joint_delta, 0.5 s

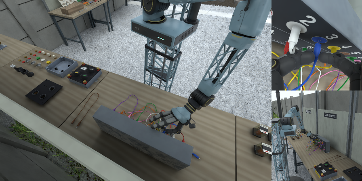R joints -79 67 -14 108 93 -40 27, 497 471 159, 78 -18 -60, 35 -67 66, 6, tips 0 -16 159, 30 102 174, 0 13 161, -30 95 176. Torso joints 822. Camera 781 546 855, -43 -46 -78, -70 71 -3

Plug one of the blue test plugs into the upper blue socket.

R499499501502501499503494t500518488i500505497m500474482r500500500
